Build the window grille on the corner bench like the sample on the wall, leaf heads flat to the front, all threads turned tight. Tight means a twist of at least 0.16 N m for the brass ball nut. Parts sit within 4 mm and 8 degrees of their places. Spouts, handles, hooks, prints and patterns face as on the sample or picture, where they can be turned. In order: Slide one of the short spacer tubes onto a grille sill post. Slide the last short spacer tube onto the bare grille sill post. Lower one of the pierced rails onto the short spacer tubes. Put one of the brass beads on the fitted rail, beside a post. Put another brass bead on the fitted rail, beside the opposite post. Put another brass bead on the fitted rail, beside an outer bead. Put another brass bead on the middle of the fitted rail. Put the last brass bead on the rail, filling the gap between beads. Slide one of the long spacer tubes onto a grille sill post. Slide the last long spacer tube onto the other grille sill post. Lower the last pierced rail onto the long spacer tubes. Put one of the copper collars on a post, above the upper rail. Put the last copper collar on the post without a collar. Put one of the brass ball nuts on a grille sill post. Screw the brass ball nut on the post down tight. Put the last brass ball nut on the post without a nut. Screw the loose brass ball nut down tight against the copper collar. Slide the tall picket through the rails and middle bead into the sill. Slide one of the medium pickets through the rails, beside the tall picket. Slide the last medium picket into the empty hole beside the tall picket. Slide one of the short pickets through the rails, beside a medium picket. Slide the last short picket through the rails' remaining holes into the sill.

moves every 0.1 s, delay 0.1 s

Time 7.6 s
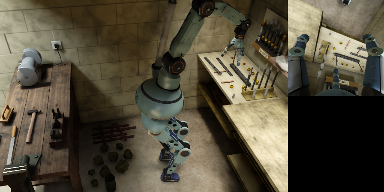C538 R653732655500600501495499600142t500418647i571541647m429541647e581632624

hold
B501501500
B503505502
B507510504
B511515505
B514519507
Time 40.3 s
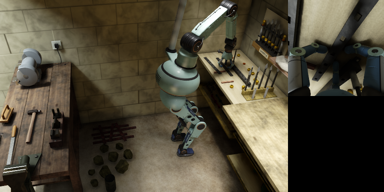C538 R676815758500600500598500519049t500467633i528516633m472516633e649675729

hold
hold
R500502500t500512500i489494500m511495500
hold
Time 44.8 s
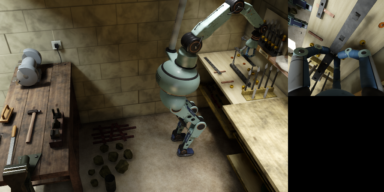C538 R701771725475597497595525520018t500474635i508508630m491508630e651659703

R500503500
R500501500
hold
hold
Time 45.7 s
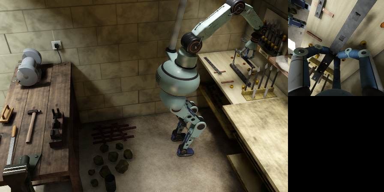C538 R701775725475597497595525520018t500474635i508508630m491508630e652661704

R500518500
R500525500
R500531500
R500534500
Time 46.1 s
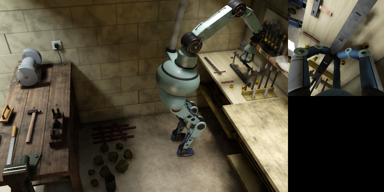C538 R701786725475597497595526520018t500474635i508509630m491509630e656667705

R500533500
R500529499m497489497
R500521499
R500512500
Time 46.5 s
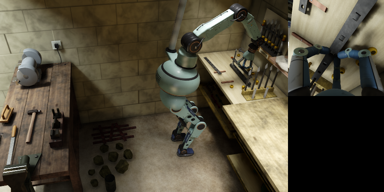C538 R701799725475597497595526520018t500474635i508509630m491508630e661675706

R500504500
hold
hold
R499500500t500513490i503495501m498494500
Rt500504502i515502512m486500511
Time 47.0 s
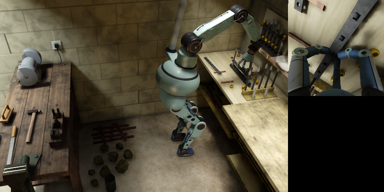C538 R701800725475597497595525520018t500474635i508509630m491508630e661676707

Rt500477514i536518521m464517520
R500500500t500454514i549525518m446528518
Rt500453510i548528505m455527507
Rt500469500m472517498
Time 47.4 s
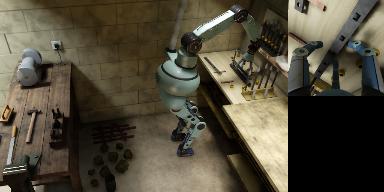C538 R701800725475597497595526520113t500435650i555531651m444532651e661676707

Rt500483497i516510496m485509496
hold
Rt500494498
R500497500t500512499i491494499m509495499
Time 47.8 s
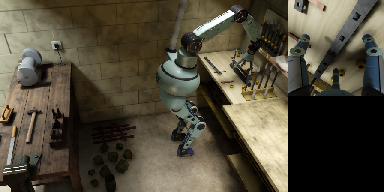C538 R701800725475597497595525520142t500418647i571541647m430540647e661676707

R500493500
R499486499t500512499i492495499m509495499
R497479498500500499500t500507499i492495499m509495499
R492475492499500498500t500505500i490494500m510494500
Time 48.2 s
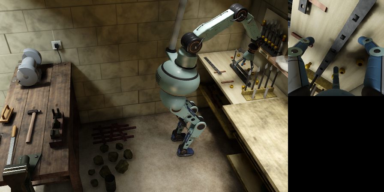C538 R701794725475597497595525520120t500433646i559534647m442534647e659671706

R484475483498500496500t500505500i490494500m511494500
R476481474498500495500t500506500i490494500m511494500
R471490469497500495500t500507500i490494500m510494500
R471498464497500495500t500508500i490494500m510494500
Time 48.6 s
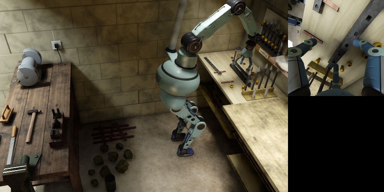C538 R692787714482598494596518519095t500440646i547527647m455526647e650658701

R473506463498500496500t500508500i490494500m510494500
R475511461499500497500t500508500i490494500m510494500
R477514461t500508500i489494500m510494500
R479516462499500499500t500510500i489494500m510494500
